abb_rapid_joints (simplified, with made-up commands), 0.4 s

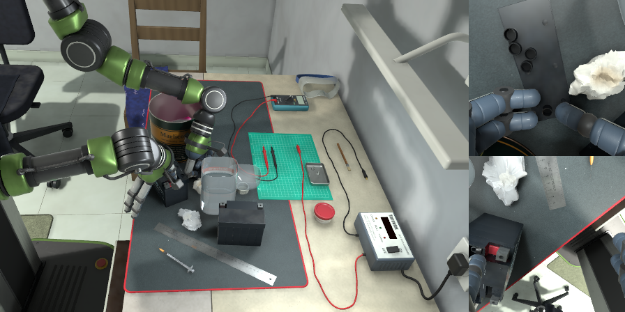R joints -19 -9 102 33 -65 142, 407 -29 103, -12 13 -98, -59 -81 -4, 126, tips 0 -73 146, 12 74 147, -12 74 146. L joints -1 15 59 35 -93 59, 506 145 5, 0 0 -100, -47 -88 0, 14, tips 0 16 129, 12 -15 131, -12 -15 131. Torso joints 724. Base. Camera 555 -709 862, 5 74 -67, 100 0 7
T_ROB_R: MoveAbsJ [-19.5,-8.6,102.4,32.6,-64.7,142.5], v10, fine, tool0;
T_ROB_R: g_MoveTo 126.1;
T_ROB_R: Set_thumb [0.0,-73.1,146.2];
T_ROB_R: Set_index [11.5,74.3,146.6];
T_ROB_R: Set_middle [-11.5,73.8,146.2];
T_ROB_L: MoveAbsJ [-1.4,15.3,58.8,35.0,-93.5,59.1], v10, fine, tool0;
T_ROB_L: g_MoveTo 14.2;
T_ROB_L: Set_thumb [0.0,16.4,129.4];
T_ROB_L: Set_index [11.5,-14.5,130.6];
T_ROB_L: Set_middle [-11.5,-15.2,130.6];
Set_torso [723.9];
Set_base [0.0,0.0,0.0];

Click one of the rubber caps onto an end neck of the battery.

T_ROB_R: MoveAbsJ [-19.3,-9.0,103.3,32.6,-65.2,142.6], v20, fine, tool0;
T_ROB_R: Set_thumb [0.0,-74.3,146.0];
T_ROB_R: Set_index [11.5,73.7,146.1];
T_ROB_R: Set_middle [-11.5,73.7,146.3];
T_ROB_L: g_MoveTo 14.4;
T_ROB_L: Set_thumb [0.0,16.4,129.5];
T_ROB_L: Set_index [11.5,-14.8,130.8];
T_ROB_L: Set_middle [-11.5,-16.0,130.5];
Set_base [0.1,0.0,0.0];
